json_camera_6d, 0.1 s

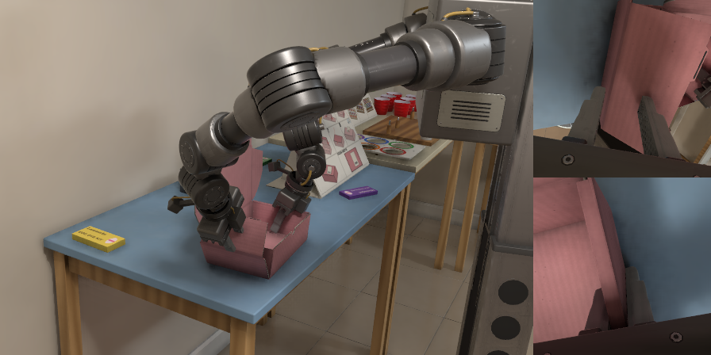R 26 126 1508, -39 81 45, 43 -27 86, 10. L -69 125 1225, 22 56 80, 35 -81 47, 35. Base. Camera 629, 5 -94 -33
{"right": {"position": [0.026, 0.126, 1.508], "rotation": [-0.817, -0.525, 0.236, 0.425, -0.275, 0.862], "gripper": 0.010}, "left": {"position": [-0.069, 0.125, 1.225], "rotation": [-0.912, -0.179, 0.370, 0.350, -0.811, 0.469], "gripper": 0.035}, "base": [0.000, 0.000, 0.000]}

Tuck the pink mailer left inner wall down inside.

{"right": {"position": [0.025, 0.131, 1.511], "rotation": [-0.803, -0.552, 0.227, 0.431, -0.274, 0.860], "gripper": 0.009}, "left": {"position": [-0.061, 0.126, 1.247], "rotation": [-0.908, -0.185, 0.376, 0.367, -0.782, 0.503], "gripper": 0.050}, "base": [0.000, 0.000, 0.000]}
